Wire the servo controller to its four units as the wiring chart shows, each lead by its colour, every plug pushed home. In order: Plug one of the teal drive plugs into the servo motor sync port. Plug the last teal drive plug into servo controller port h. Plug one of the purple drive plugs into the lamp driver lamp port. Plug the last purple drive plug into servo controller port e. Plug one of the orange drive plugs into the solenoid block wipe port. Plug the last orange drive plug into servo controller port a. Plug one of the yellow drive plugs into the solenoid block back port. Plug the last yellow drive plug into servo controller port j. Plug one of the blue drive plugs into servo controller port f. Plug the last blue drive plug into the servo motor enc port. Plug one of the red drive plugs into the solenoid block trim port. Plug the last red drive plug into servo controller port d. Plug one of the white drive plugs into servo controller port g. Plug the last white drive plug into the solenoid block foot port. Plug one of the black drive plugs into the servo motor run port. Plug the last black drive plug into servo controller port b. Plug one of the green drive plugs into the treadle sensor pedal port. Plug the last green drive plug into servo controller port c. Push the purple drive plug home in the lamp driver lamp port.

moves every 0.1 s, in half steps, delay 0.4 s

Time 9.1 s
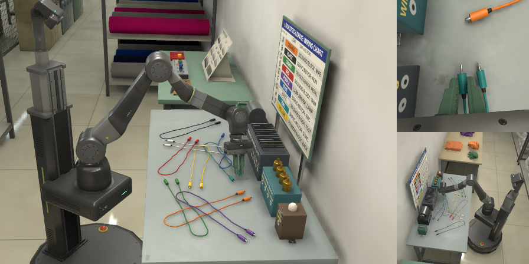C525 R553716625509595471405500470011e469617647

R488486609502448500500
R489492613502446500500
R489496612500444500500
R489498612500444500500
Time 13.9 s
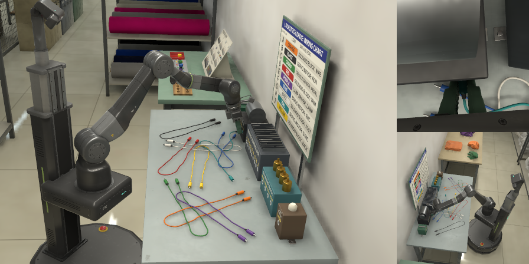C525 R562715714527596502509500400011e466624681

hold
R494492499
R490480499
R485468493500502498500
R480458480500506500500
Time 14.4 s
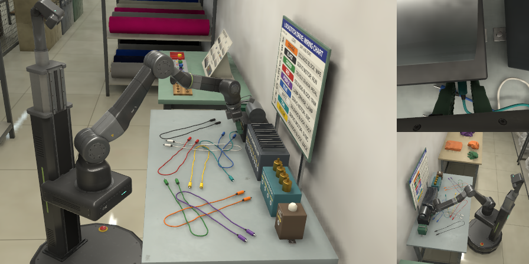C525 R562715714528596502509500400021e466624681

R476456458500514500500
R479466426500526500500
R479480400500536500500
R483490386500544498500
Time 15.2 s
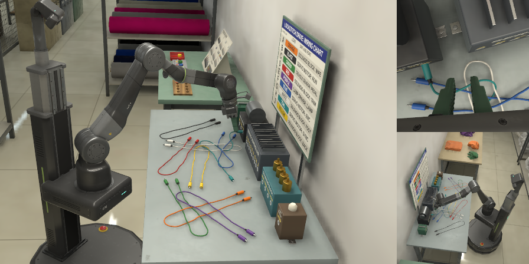C525 R555704692528596495481500402021e457613669

R483504384498558500500
R483508382498558500500
R483510382498554500500
R485514384498550500500
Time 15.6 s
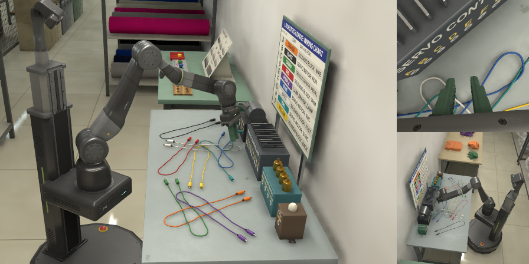C525 R552705670524596485446501416021e456610662

R486516394498542500500
R487520408498530500500
R488518431500520500500
R492512455500510500500
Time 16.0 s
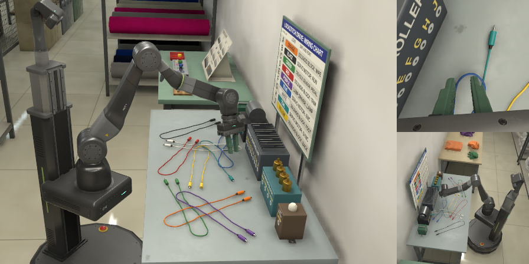C525 R549707644516596475416500446021e457609654

R494506475498504500500
hold
hold
hold
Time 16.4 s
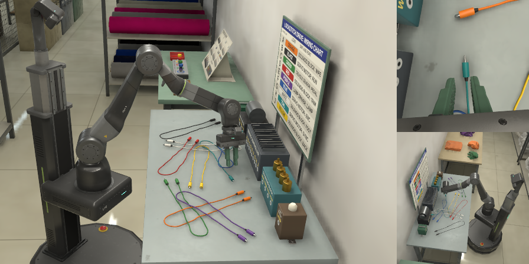C525 R546711625510596473406500466021e460610646

R500510498500500498500
R500526496
R499538494
R498540496
R498536498
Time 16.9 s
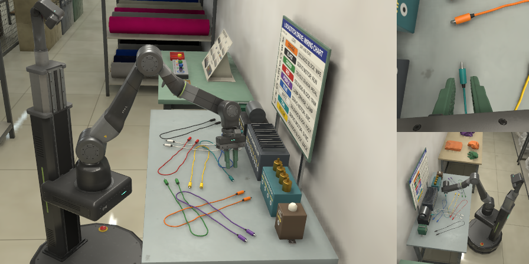C525 R546712624510595472406500466021e461610646

R498526500
R498516500
R498508500500500500479
R498504500
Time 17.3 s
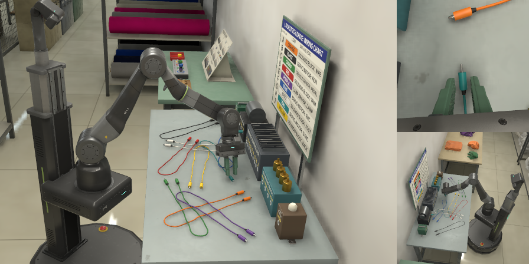C525 R546720623510595472406500466021e464613646

hold
hold
hold
hold
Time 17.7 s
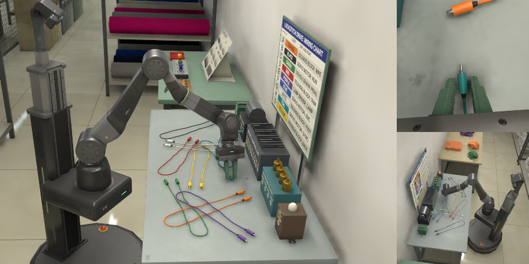C525 R546724623510595472406500466021e466614646

hold
hold
R500486500
R500472500
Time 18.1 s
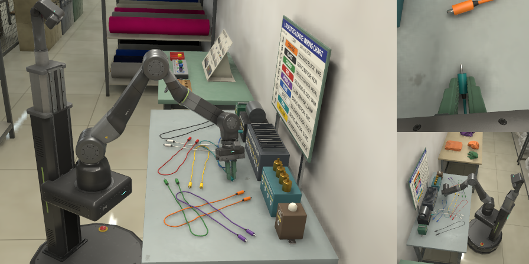C525 R547724623510595472406500466011e467614646

R502462502500496500500
R504458504500488500500
R506458505500470500500
R507456507500454498500
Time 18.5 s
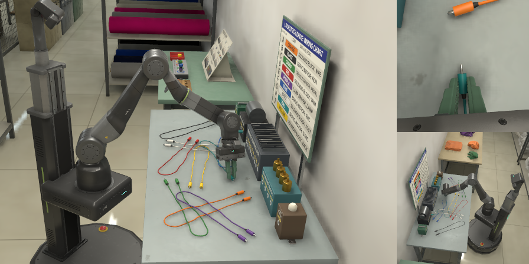C525 R547723623510595472406500466011e466614646

R507456509500440500500
R507456511500432500500
R508460517502428500500
R508466523500428500500
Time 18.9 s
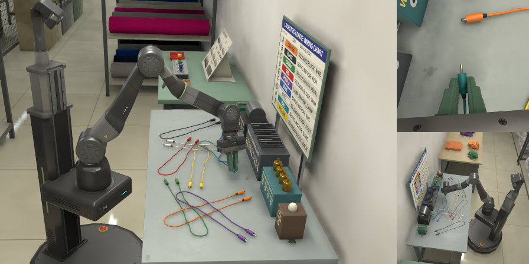C525 R548714624514595474413500451011e462611646

R513484527500428500500
R517504530500430500500
R524520524500438500500
R527524515500448500500
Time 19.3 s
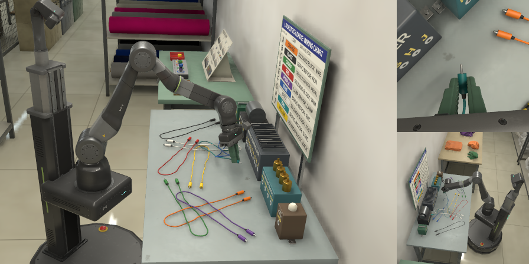C525 R550705627525595485449500414011e455607644

R526524506500466500500
R524526504500482500500
R524524504
R522522502500498498500
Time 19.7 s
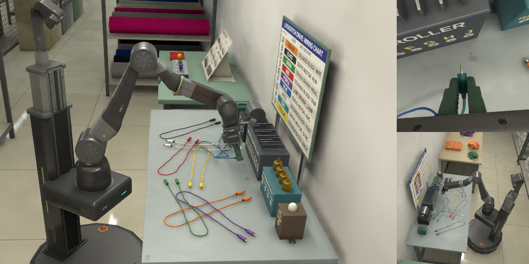C525 R556708633530596500500500400011e457608643

R514516501
R508508501
hold
hold
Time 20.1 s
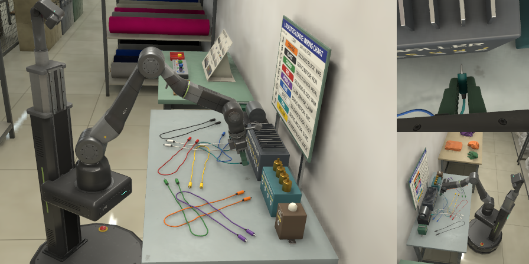C525 R562713634530596502508500400011e464612643

R498498498
hold
hold
R498498500
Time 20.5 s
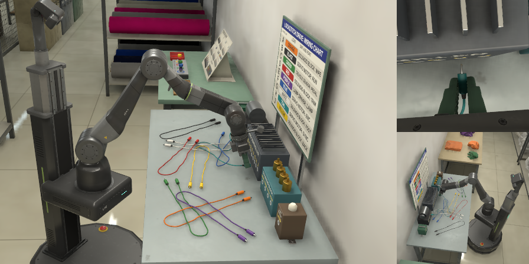C525 R563715634530595502508500400011e465613644

R500498500
R504496500500500502500
R506496501
R506498501
R508498501
R512498501
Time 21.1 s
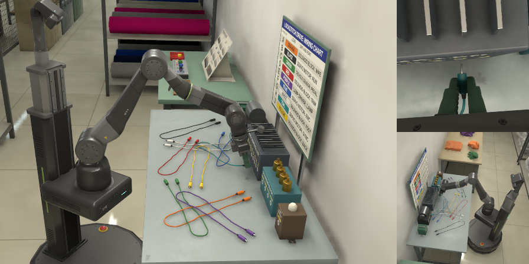C525 R564715634530595502508500400011e466613644

R514498501
R516498502
R518498502
R520498502
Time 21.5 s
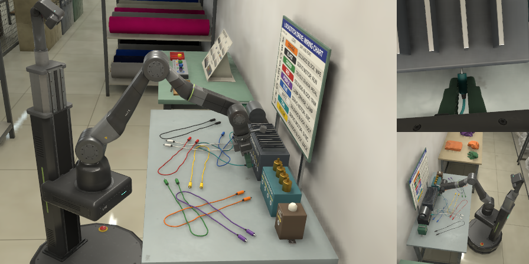C525 R566715634529596502508500400011e467615644

R520498502
R512498501
R510498501
R502498500
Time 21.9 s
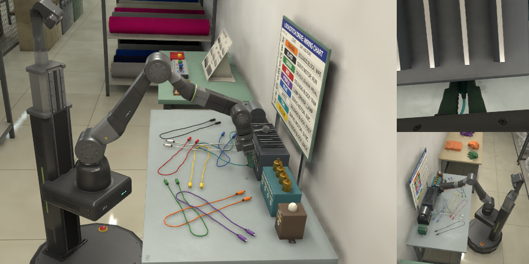C525 R568715635528596502508500400011e470617644

R500498500
hold
R500498500
hold
hold
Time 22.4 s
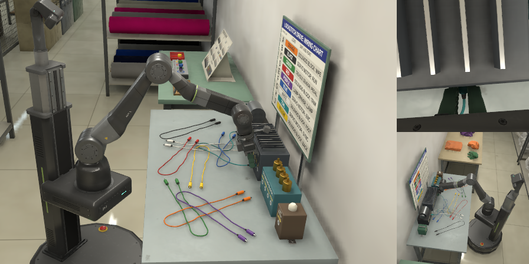C525 R568715635528596502508500400011e470617644

R498498500500500500500
hold
hold
hold
R498498500500500500510
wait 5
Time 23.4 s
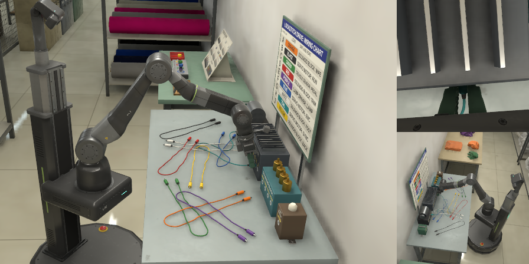C525 R568715635528596502508499400011e470617644

R496494500
R492482499
R487468493502502498500
R480456480502504498500
R478454456500508500500
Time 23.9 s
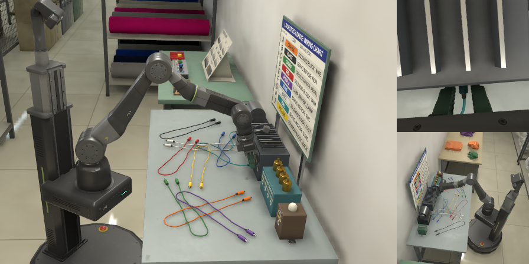C525 R568715635528596502508499400021e470617644

R479464424500516500500
R482478398500524500500
R483490382500528500500
R487498378500532500500
